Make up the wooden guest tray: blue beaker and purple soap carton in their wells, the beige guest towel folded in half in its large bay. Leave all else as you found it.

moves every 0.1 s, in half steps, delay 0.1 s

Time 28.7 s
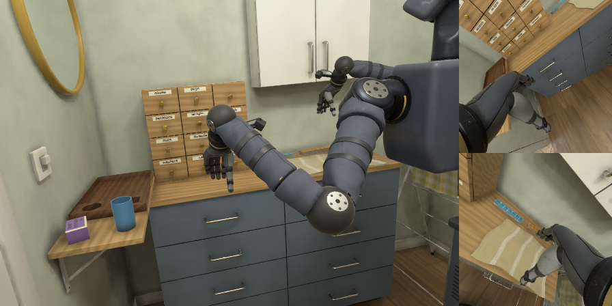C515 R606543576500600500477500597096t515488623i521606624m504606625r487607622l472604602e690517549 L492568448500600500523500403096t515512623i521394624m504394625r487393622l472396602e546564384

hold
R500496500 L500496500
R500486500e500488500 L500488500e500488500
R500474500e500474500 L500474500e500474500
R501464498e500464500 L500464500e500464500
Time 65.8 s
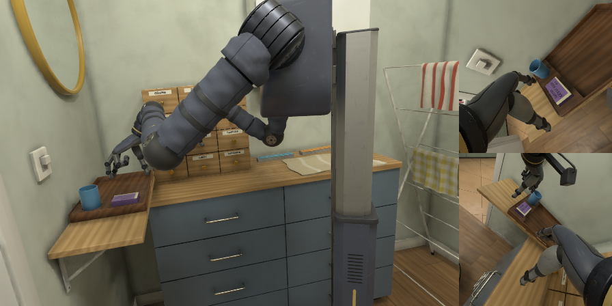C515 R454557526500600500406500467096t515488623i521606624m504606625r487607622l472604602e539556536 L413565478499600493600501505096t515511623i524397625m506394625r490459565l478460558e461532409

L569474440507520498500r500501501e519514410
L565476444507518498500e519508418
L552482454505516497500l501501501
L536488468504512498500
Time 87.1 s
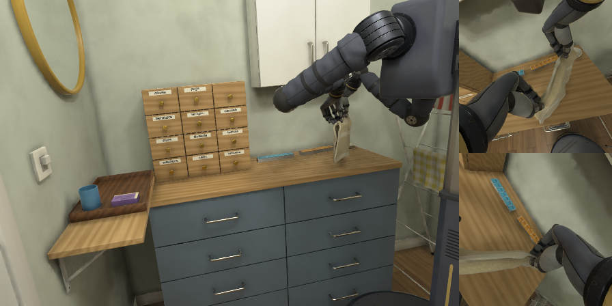C515 R636554614508599494438510578003t509529625i518546624m503549626r487548622l472549609e697553562 L619553579530595503538491408001t518468625i517451625m504453623r488453621l472452609e549519507

B500500544
L498502496 B500500549
B500500554
B500500558
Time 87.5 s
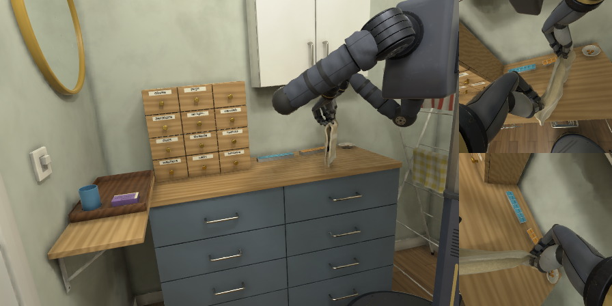C515 R619554610509599495429510569003t510529625i518546624m503549626r487548622l472549609e686553566 L606553573529595507550491414001t518468625i517450625m504453623r488453621l472452609e546519492

Rt507526492 B500500563
R499498502 B500500567
R499498502500498500500 B500500571
L498502496 B500500574
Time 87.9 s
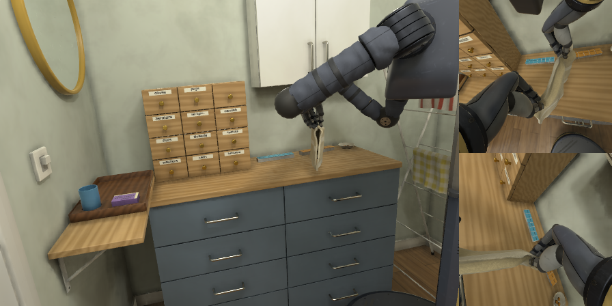C515 R594554600510599497417510554003t510529625i518546624m503548626r487548622l472549609e668553569 L590553561527595513565491425001t517468625i517450625m504453623r488453621l472452609e546519470

R500500500 B500500577
B500500579
B500500581
B500500583
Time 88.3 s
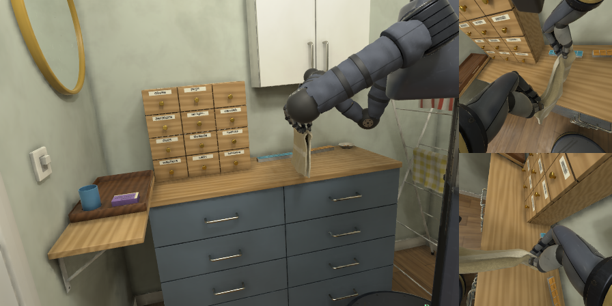C515 R568554581511599499406510533003t511529625i518547624m503548626r487548622l472549609e647553569 L572553542523595519581491442001t516468625i517450625m504453623r488453621l472452609e551519444

B500500584
B500500584
B500500584
B500500584
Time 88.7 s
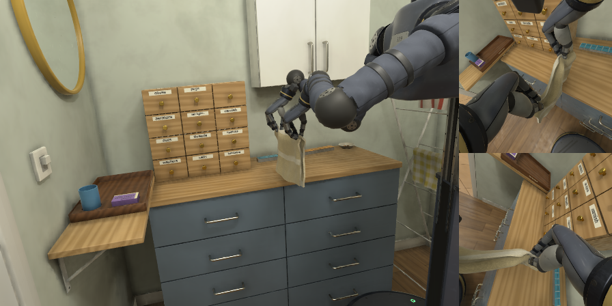C515 R545554554511599502401510508003t512529625i518547624m503548626r487548622l472549609e625553563 L559553518518595524593491464001t516468625i517450625m504453623r488453621l472452609e564519417

B500500583
B500500581
B500500578
B500500576
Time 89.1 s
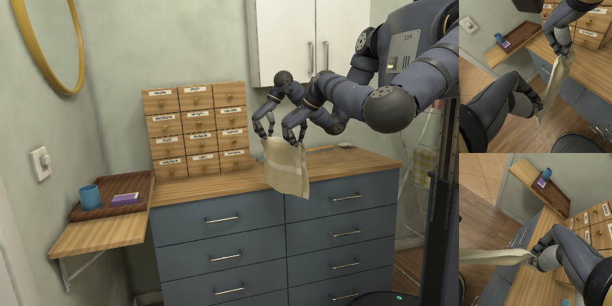C515 R530554523510599504402510483003t513530625i517547624m503548626r488547622l472549609e605553551 L553553491511595528599491489001t515468625i517450625m504452624r488453621l472452609e583519395

B500500573
B500500570
B500500566
B500500562
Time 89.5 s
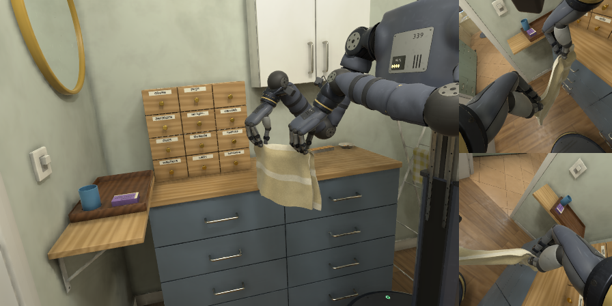C515 R523554493509599507408510461003t514530625i517547624m503548626r488547622l472549609e590553537 L553553467505595530599491512001t515468625i517450625m504452624r488453621l472452609e604519380

B500500557
L502502501 B500500552
B500500546
B500500541
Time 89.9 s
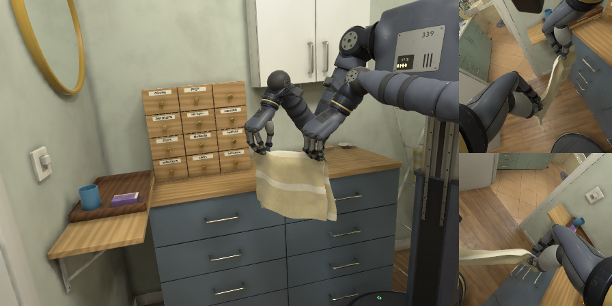C515 R523554468507599508417510445003t514530625i517547624m503548626r488547621l472549609e581553524 L557553448500595530595491529002t514468625i517450625m504452624r488453621l472452609e622519372

B500500536
R497500503 B500500530
B500500523
B500500517
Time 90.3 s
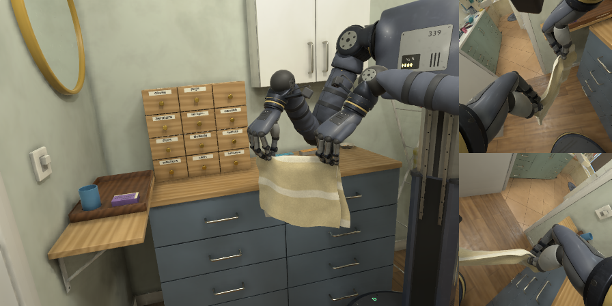C515 R525554453506599509424510436003t515530625i517548624m503548626r488547621l472549609e577553515 L561553437496595530591491540002t514468625i517450625m504452624r488453621l472452609e635519368

R497500503 L500502503 B500500511
hold
B503500497
B509500490
